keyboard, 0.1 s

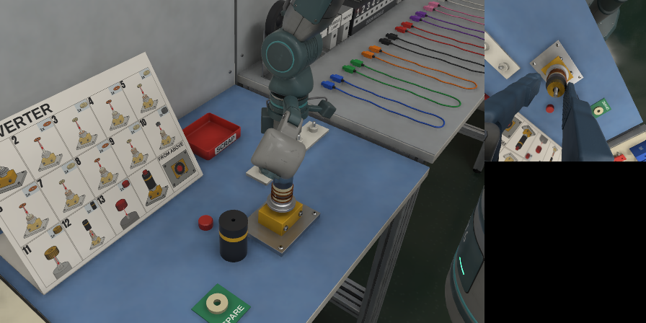R 81 601 690, 0 100 -7, -3 -7 -100, 42. Base. Camera 748, 0 64 77, 100 -1 0

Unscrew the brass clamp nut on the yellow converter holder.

> a3 w1 e13
